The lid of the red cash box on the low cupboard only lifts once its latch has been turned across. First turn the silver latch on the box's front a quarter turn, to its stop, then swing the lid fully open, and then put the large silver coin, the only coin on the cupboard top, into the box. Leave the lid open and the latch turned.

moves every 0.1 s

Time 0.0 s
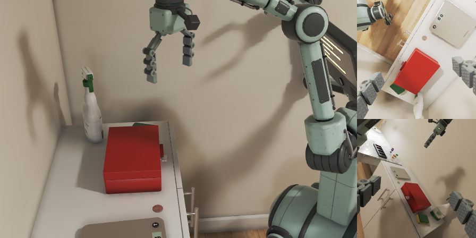C531 R586605583439512422426457552116e641680631 L495602475500600500436500423116e573574483

L500500500500500500460
L500499495497499500460
L499499486492498500460e495504514
L497499476485496499500e488509524
L496498468479494497460e483513526
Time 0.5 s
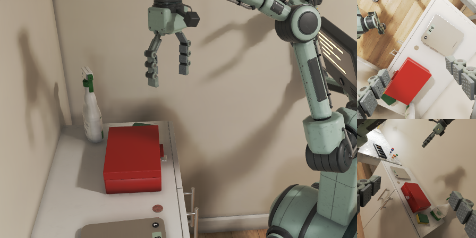C531 R586605583439512422426457552116e642680631 L495601467501599484439488421093e571576488

L498496464475492495460
L500494463472491494460
L504491466470490492460
L507489471471488491460
L510488478472487490463e481519519
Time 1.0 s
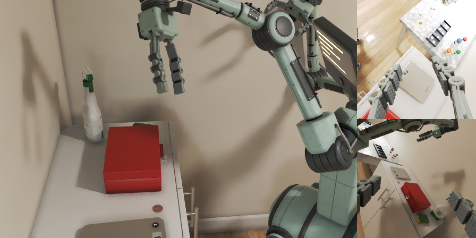C531 R586605583439512422426457552116e642680631 L496597449522576439451455426050e560585500

L512486483472487488500e481520518
L514484489473486488500e480522518
L516484495475484488500e480524517
L517485499476483487500
L517486503476482487500e473534518
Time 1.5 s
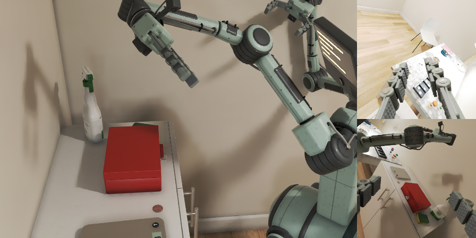C531 R586605583439512422426457552116e642680631 L505588445555533423457432440032e550597509

L516486507477480487500e470542516
L516487511479479487500e468546511
L515489514480478489500e465553506
L515490518480477490500e463558499
L513493521481475490500e464560489
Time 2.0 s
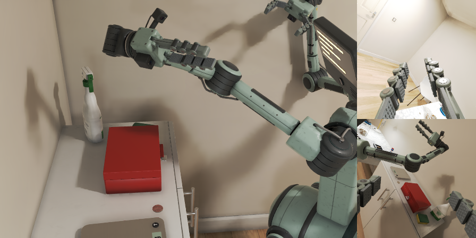C531 R586605583439512422426457552116e642680631 L513582451583495445463420452032e532623515

L511496523482474492500e466559478
L509499525482474494500e468557468
L508502527482473496500e472555459
L506506528483473498500e476548452
Re500499500 L504509528483473500500e481542446
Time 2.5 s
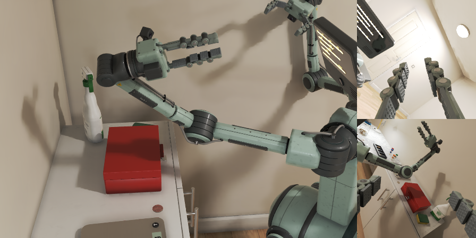C531 R586605583439512422426457552116e642680631 L519582468597476502478408468032e516653497

L503513529483473502500e486536439
L502517528482473504500e491529435
L501520526482474506500e496519436
L499524525481475508500e501512437
L498528524480476510500e505505438
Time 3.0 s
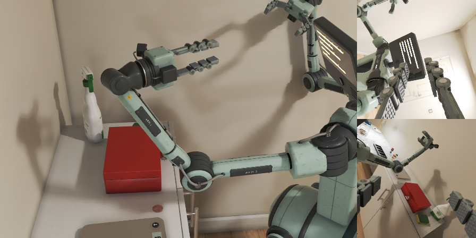C531 R586605583439512422426457552116e642680631 L519594484585497553498400496032e512667464

L497532522480477511500e508501443
L496534521479478512500e511497448
L496537519478480513500e513494452
L495539517478481514500e516490452
L494541517478482515500e518483453
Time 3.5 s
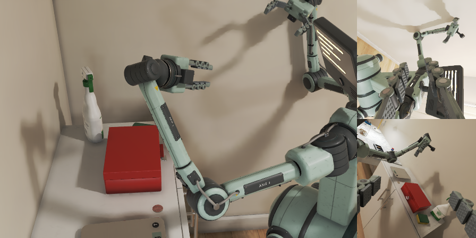C531 R586605583439512422426458552116e642680631 L517614495555541573516409539032e518665436

L493542516477482515500e519481458
L493543515477483515500e516481468
L491544515478484516500e509486483
L490544516478483517500e505490490
L490544516479483518500e500494499
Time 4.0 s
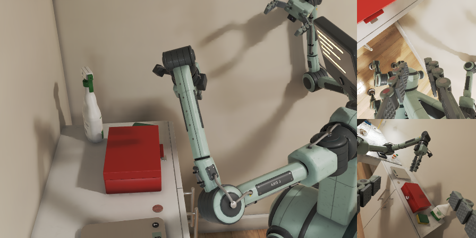C531 R586605583439512422426457552116e642680631 L512640505515581556520442579032e524657422

L489544515480484518500e496497505
Re499500500 L488545516480484519500e495495509
L487545516481484520500e493495513
Re499500500 L487546515483484521500e492495515
Re499499500 L487547513484485521500e492493516
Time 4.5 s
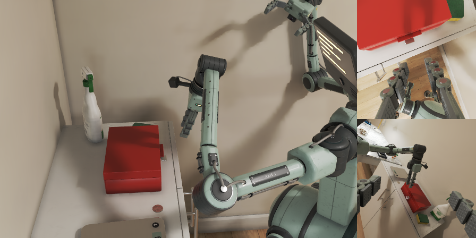C531 R586605583439512422426457552116e641680631 L505666513469593521507480598032e521655428

L489544511485487519500e491492518
L491539509487489517500e491491520
L493531507491492514500e493492519
L495521506494495510500e494495516
L497512504497497506500e496497510
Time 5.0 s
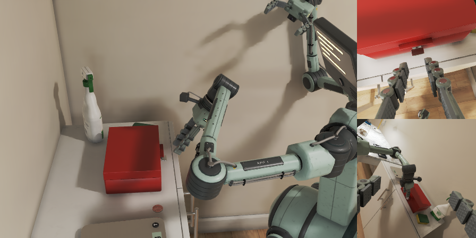C531 R586604583439512422426457552116e641680631 L501684518443582497493500600032e516651438

Le499498504
L500501500500500500500
hold
hold
L495503499
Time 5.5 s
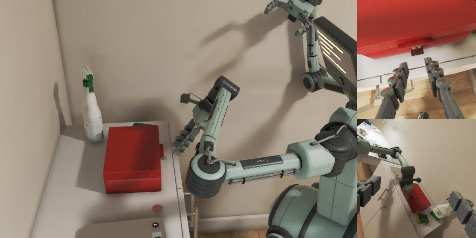C531 R586605583439512422426457552116e641680631 L500684518443582496493500600032e516651439

L486509497
L482513496
L482512497
L487510498
L493510499
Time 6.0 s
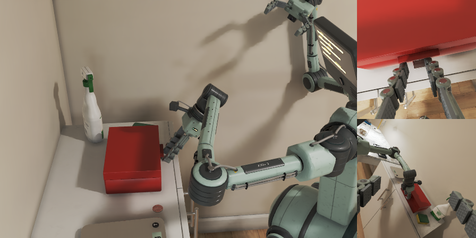C531 R586605583439512422426457552116e641680631 L492691516443582496493500600032e517653436

L497512499
L498515497
L498510499499500500500
L498495506
L499488509499500500500
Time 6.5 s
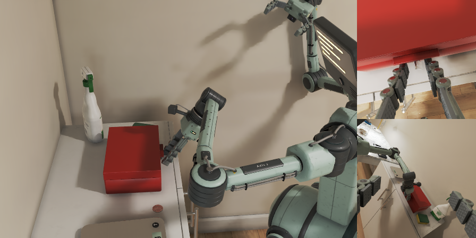C531 R586605583439512422426457552116e641680631 L491692518443582496493500600032e517655436

hold
hold
L500501500500500500468
hold
hold
hold
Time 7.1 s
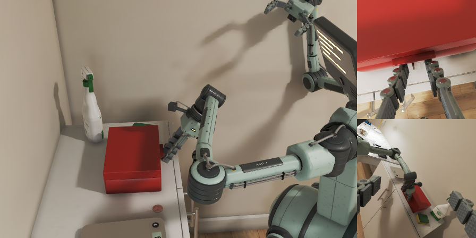C531 R586605583439512422426457552116e641680631 L491692518443582495493501600030e516654438

hold
hold
hold
hold
hold
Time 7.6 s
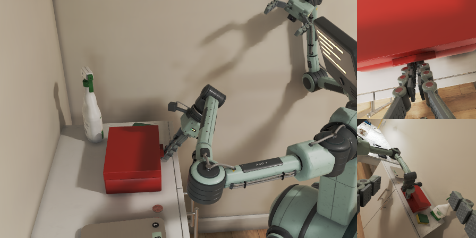C531 R586605583439512422426457552116e641680631 L491692518443582495492501600004e516654438

L500500499505500500500
L501500498513500501500
L501500497518500501500
L500500496519500501500
L500501496518500501500
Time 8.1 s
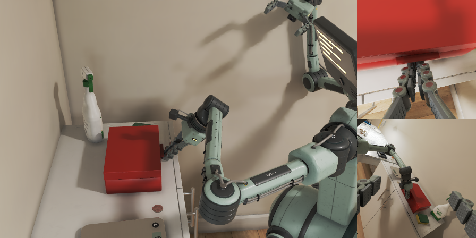C531 R586605583439512422426457552116e641681631 L491692517441579519493472596004e523656424

L500501496518500501500
L500501496519500501500
L500502496519499501500
L500502497518499501500
L500502497518499501526
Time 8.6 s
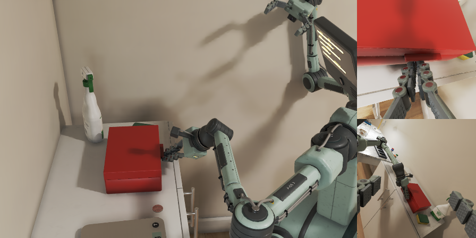C531 R586605583439512422426457552116e641681631 L492693516439565546495439579004e538656405

L500502497513500500500
L500501498505500500500
hold
hold
hold
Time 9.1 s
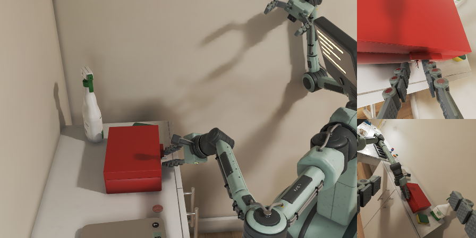C531 R586605583439512422426457552116e641680631 L492693515439561551495433574027e544655400

hold
hold
hold
L499498500497500500500
L499497499492500499500
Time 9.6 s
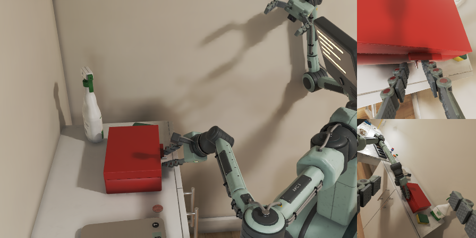C531 R586605583439512422426457552116e641680631 L492693515439563549495436576031e543655400

L499495500489499499500
L498493501489499499500
L498492502
L498492503501500501500
L498494503507500501500
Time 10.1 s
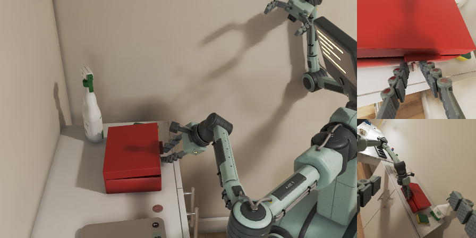C531 R586605583439512422426457552116e641680631 L491689516440567543494443582031e537656406

L498495503511500501500
L499495502511500501500
L499495503508500501500
L499495504
L499495504499500500500
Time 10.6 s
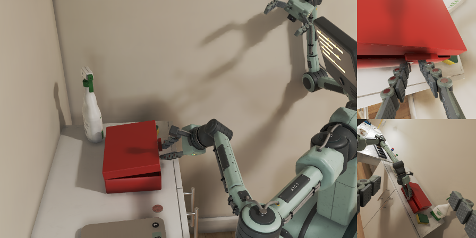C531 R586605583439512422426458552116e641680631 L490687517439561551495433574031e541655402

L500496502493500499500
L500498498486500499500
L501506495482499499500
L502515495481499499468
L501516498481500499500
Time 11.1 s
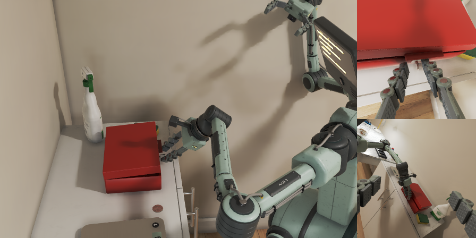C531 R586605583439512422426457552116e641680631 L491690516440574531494457590032e532657411

Re500501500 L501510502481500498500e475498533
L501504504481500498500
L500500504481500499500
L501502502482499498500
L501502502484500498500
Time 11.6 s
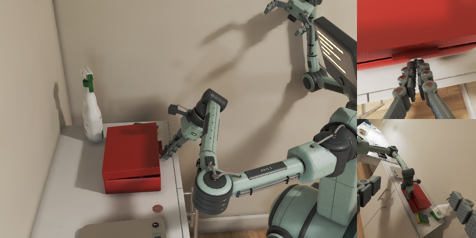C531 R586605583439512422426457552116e641680631 L491691518442581504492490599004e519655430

L501502502487501499500
L501502501491500499500
L501502500495500499500
hold
hold
L501502500500501500540
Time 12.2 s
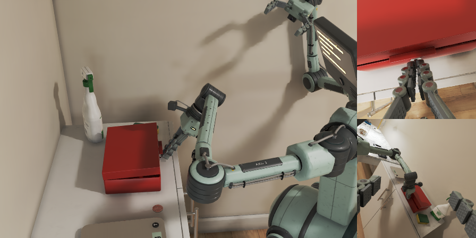C531 R586605583439512422426457552116e641680631 L491691519443582494492502600004e516654439

L501502500500501500540
L501502500499501499540
L501502500499501499540
L500501500500500500540
L500500500500500500540
